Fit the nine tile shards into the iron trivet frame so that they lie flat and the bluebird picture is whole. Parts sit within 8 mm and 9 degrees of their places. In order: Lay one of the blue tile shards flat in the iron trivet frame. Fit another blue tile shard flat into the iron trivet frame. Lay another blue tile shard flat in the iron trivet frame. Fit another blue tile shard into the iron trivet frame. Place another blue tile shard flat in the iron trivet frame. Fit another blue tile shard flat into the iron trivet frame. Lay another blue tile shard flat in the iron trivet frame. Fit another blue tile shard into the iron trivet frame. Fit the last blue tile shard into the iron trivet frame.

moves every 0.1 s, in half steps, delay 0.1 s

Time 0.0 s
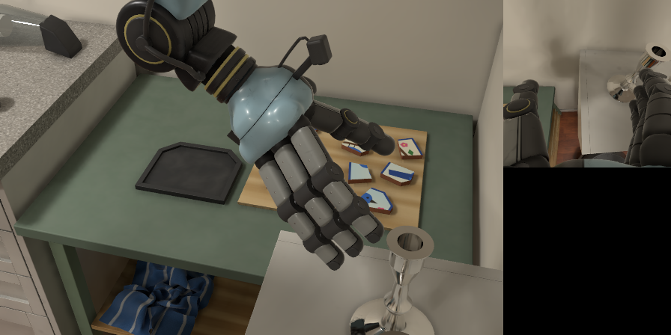C539 R531607375577557470467495406152t500408676i530590678m500590678r470590678e509458378

hold
R498500504
R497500508
R492500518
R486500532
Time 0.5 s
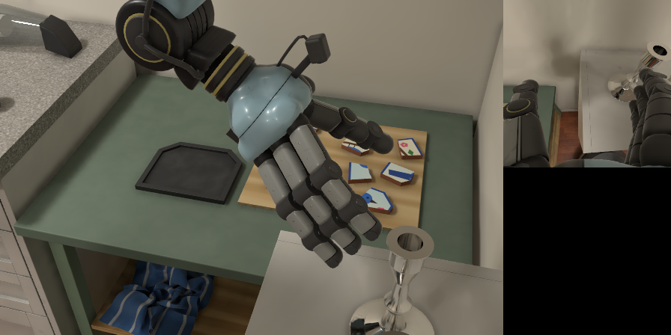C539 R530607377577557470467495406152t500408676i530590678m500590678r470590678e509458379

R482500540
R482500543
R487500533
R492500524
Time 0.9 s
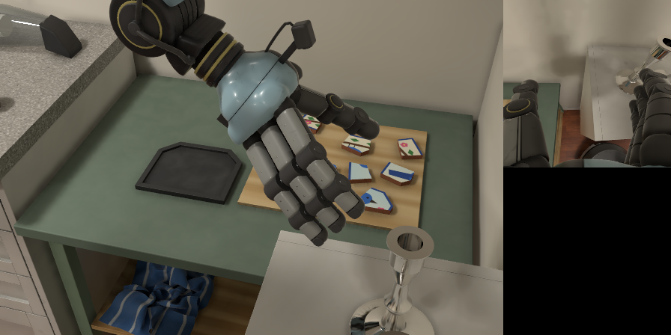C539 R526607385577557470467495406152t500408676i530590678m500590678r470590678e508459386

R495500512
hold
hold
hold
Ri500503499r500503499
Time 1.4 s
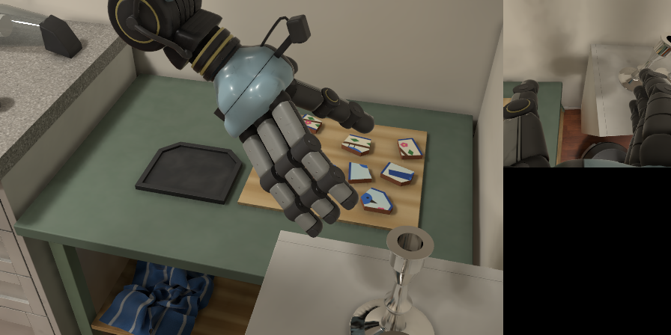C539 R526607387577557470467495406152t500408676i530590678m500590678r470590678e508460387

Ri500513494r500513494
Ri500520490r500520490
Ri500527483r500527483
Ri500521485r500521485
Ri500513490r500513490
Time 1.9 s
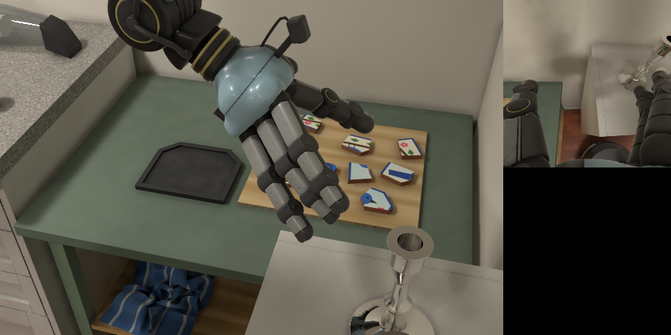C539 R526607387577557470467495406152t500407676i530615665m500590678r470615665e508460387

Ri500507494r500507494
hold
hold
R497498500t500504500m500496500
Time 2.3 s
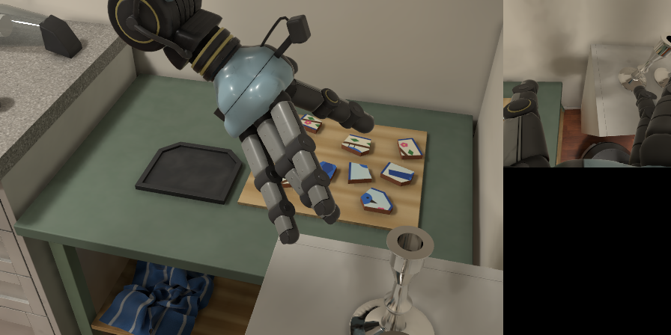C539 R526607387577557470467495406152t500407676i530623659m500590678r470623659e508460387

R492498500499498501500t500507500i500502498m500493500r500502498
R483498502495494507500t500510500m500491500
R476498506488486514500t500510499m500491499
R474498516482476522500t500509499m500490499
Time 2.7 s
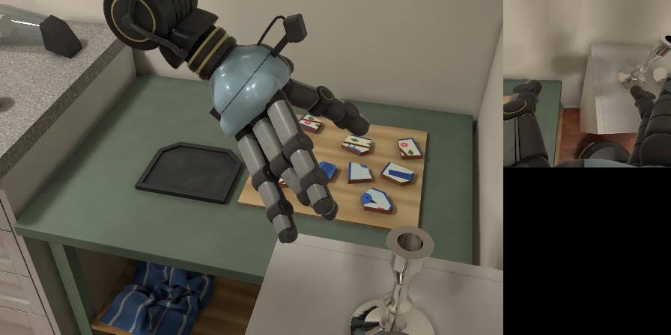C539 R523607387576558471470491405141t500416676i530622660m500581679r470622660e506457389

R474496528477468531500t500508500m500490500e466448507
R479494540474456537500t500507500m500490500e455434500
R489494548472446538500t500506500m500489500e448426499
R498494555474438540500t500507500m500489500e444428494
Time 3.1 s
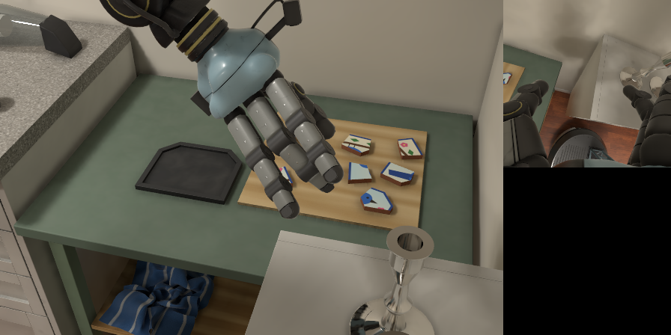C539 R519606394568570479501470405119t500426676i530621660m500568678r470622660e498446390

R508494563477434537500t500507500m500489500
R518494565481430533500t500508499m500489500
R525496567486424529500t500508499m500489500
R532494568487420525500t500509500m500489500
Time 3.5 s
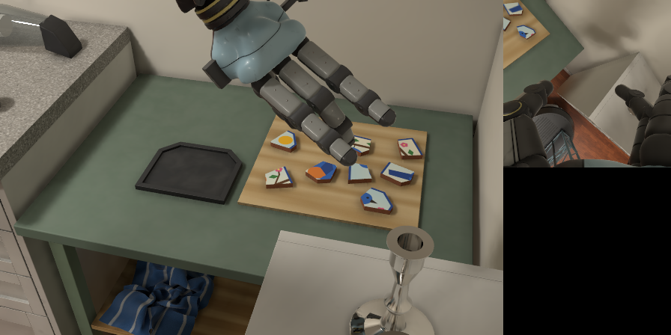C539 R521606408555583497553462425097t500434676i530621660m500554678r470621660e488434390

R539494570487416522500t500509500m500489500
R545496575488414516500t500510500m500488500
R550496576489414515500t500509500m500488500
R554498578488412514500t500509500m500488500
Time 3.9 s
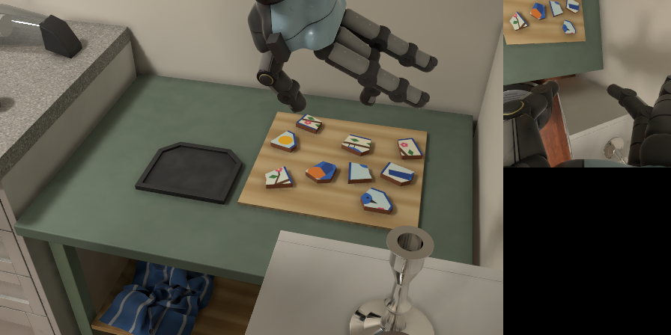C539 R528605424538591517591466475073t500444676i530621660m500540678r470621660e485431389

R558498580485410511500t500510500m500495500
R561498583484412509500t500511500m500495500
R563498586481414509500t500512500
R565500584477416507500t500512500
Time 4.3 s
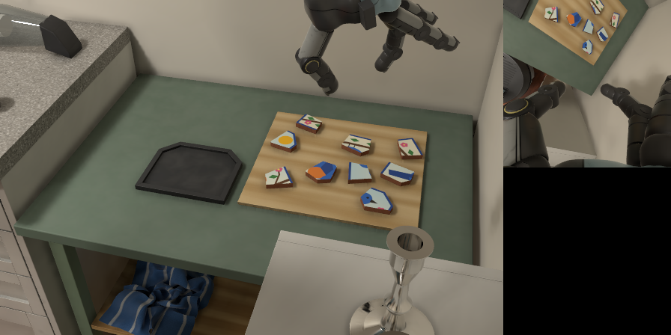C539 R540605442516596523588475540053t500456676i530621660m500532678r470621660e491437392

R563500583473420506500t500501500
R555498580473430506500t500505499i500502498m500490498r500502499
R544498568474442504500t500502500i500503497m500500501r500503497
R533500549480460502500t500505500m500502500
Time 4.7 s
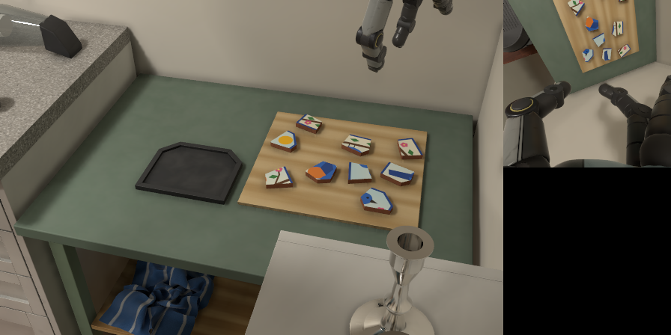C539 R552604459501600509552492585040t500463676i530621660m500526677r470622659e496449404

R521500529486476499500t500501500m500503500
R509498516493488498500t500503500i500505496m500502500
R503500506
R500500500499500499500
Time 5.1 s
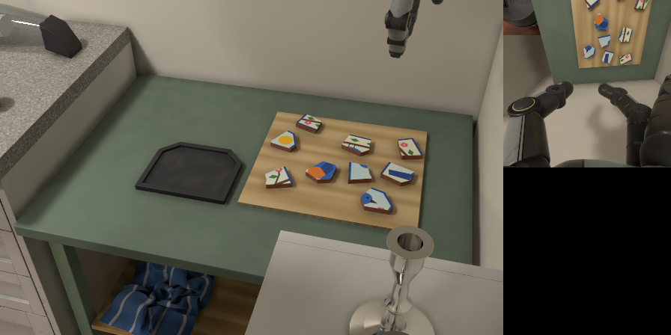C539 R556604465500600500537500593040t500466676i530623659m500529678r470624657e496453409

Ri500501499
R500500500500500500500t500501500
R500500500
hold
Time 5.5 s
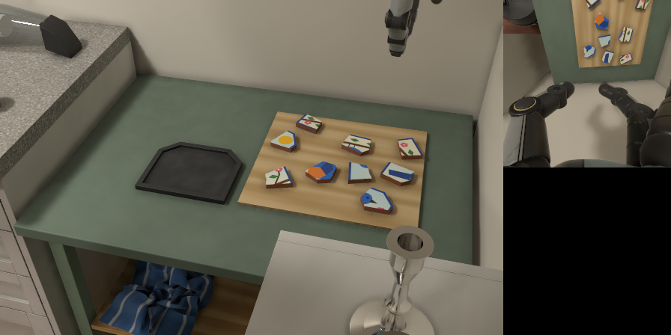C539 R556605465500600500537500593039t500467676i530625657m500530678r470624657e496453410

R500502500
R499508501e497508503
R500516500e497516503
R500524500e499524501
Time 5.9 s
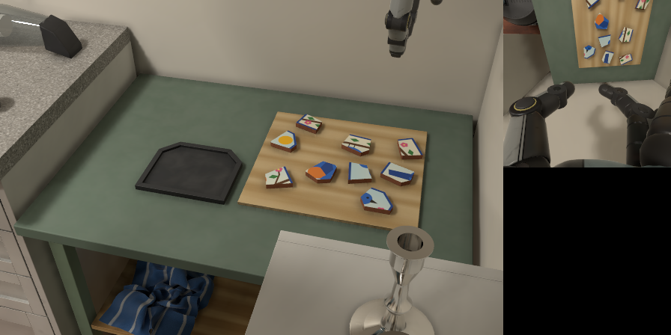C539 R556606465500600500537500593039t500467676i530625657m500530678r470624657e496455410

R500532500e500532500
R499540499e500540500
R500546500e501546501
R500550500e503548503
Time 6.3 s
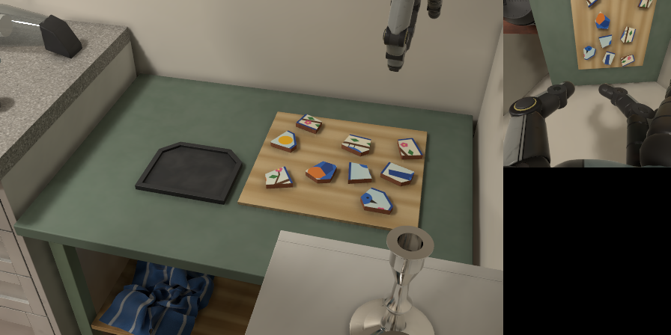C539 R556614465500600500537500593039t500467676i530625657m500530678r470624657e496463410

R500548500e501546501
R500546500e500544500
R499542501e500542500
R499538501e500540500
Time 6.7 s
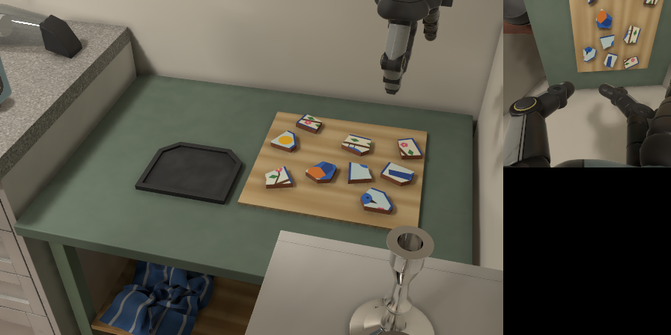C539 R556624465500600500537500593039t500468676i530625657m500530678r470624657e497473411

R500540500e500540500
R499540499e500540500
R499538499e499538499
R500540500e500540500
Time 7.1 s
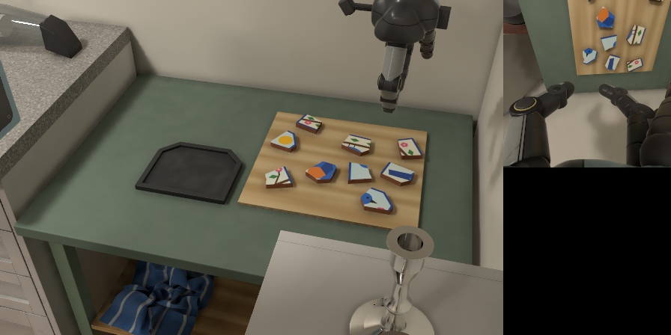C539 R556633465500600500537500593039t500468676i530625657m500530678r470624657e497481410

R500540500e500542500
R500544500e500544500
R500542500e500542500
R500540500e500540500
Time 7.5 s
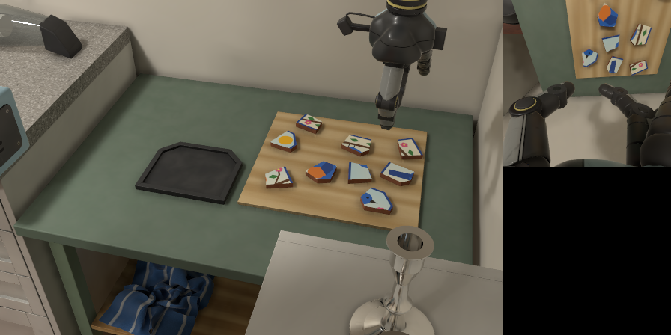C539 R556642465500600500537500593039t500468676i530625657m500530678r470624657e497491411

R500538500e500538500
R500538500e500538500
R500538500e500538500
R500538500e500538500
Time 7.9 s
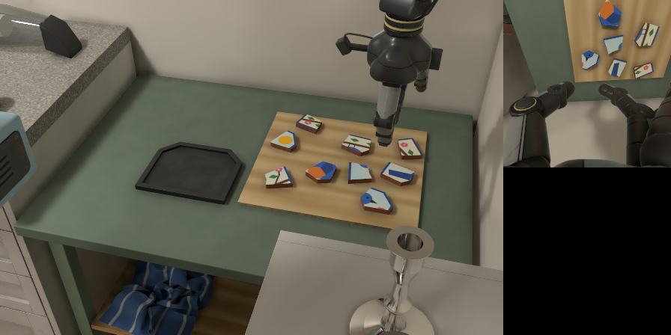C539 R556650465500600500537500593039t500468676i530625657m500530678r470624657e497499411

R499536501e500538500
R499536501e497538500
R500542500e499542501
R499544499e500542500
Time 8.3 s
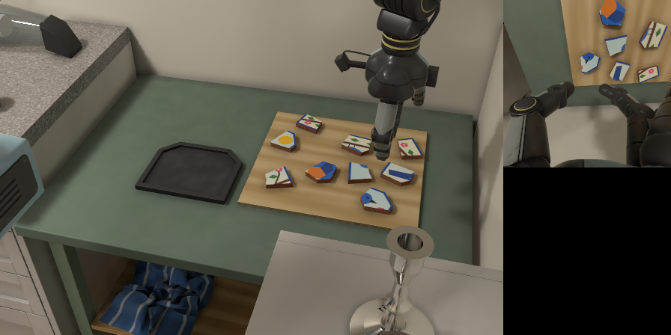C539 R556658465500600500537500593039t500468676i530625657m500530678r470624657e496507411

R500540500e500540500
R500536500e499538499
R500540500e500542500
R500542500e500542500
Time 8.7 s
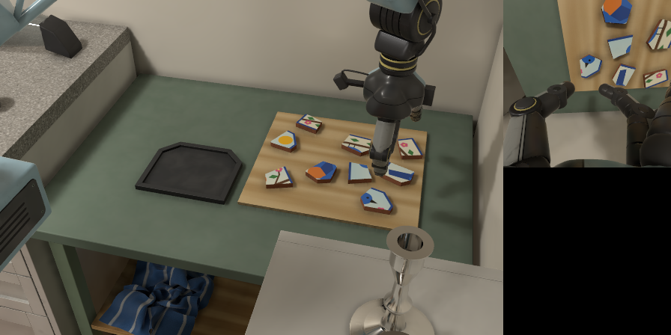C539 R556667465500600500537500593039t500468676i530625657m500530678r470624657e496516411

R500540500e500542500
R500538500e499540499
R499536499e499540499
R500530500e497534497
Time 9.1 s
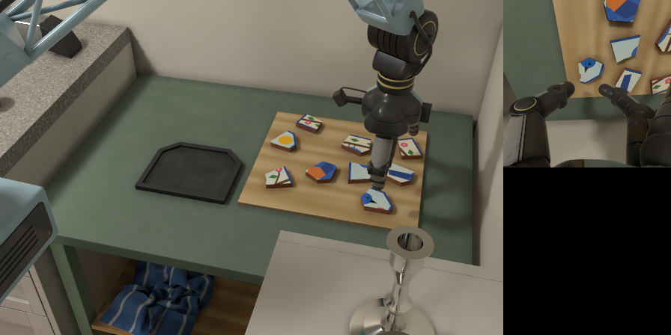C539 R556675465500600500537500593039t500468676i530625657m500530678r470624657e496525410

R500522500e499524499
R500512500e500514500
hold
hold
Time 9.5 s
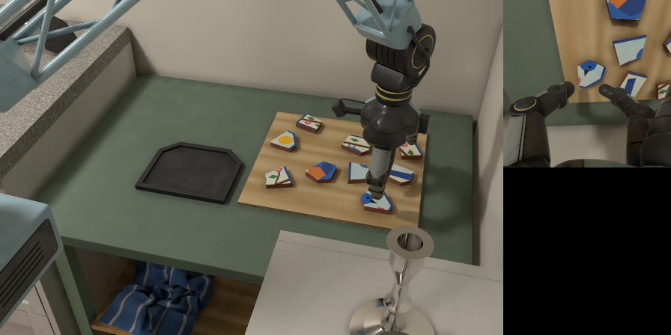C539 R556679465500600500537500593039t500468676i530625657m500530678r470624657e496528410

hold
hold
R500504500
R501506501
R501510501
